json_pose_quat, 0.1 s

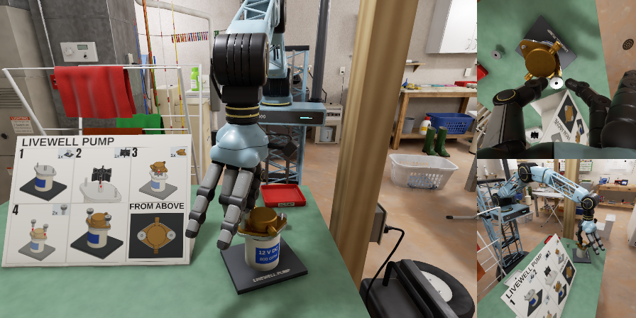R 947 -9 1036, 0 0 -100, 95 -30 0, 32, tips 0 -28 175, 30 122 159, 0 27 178, -30 124 157. Base. Camera 1400 73 1316, -92 -18 -36, -19 98 -1
{"arm": {"position": [0.947, -0.009, 1.036], "rotation": [0.001, -0.807, -0.590, -0.002], "gripper": 0.032, "thumb": [0.000, -0.028, 0.175], "index": [0.030, 0.122, 0.159], "middle": [0.000, 0.027, 0.178], "ring": [-0.030, 0.124, 0.157]}, "base": [0.000, 0.000, 0.000]}

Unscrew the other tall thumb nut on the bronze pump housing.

{"arm": {"position": [0.947, -0.008, 1.035], "rotation": [0.000, -0.911, -0.413, -0.002], "index": [0.030, 0.126, 0.156], "middle": [0.000, 0.026, 0.178]}}
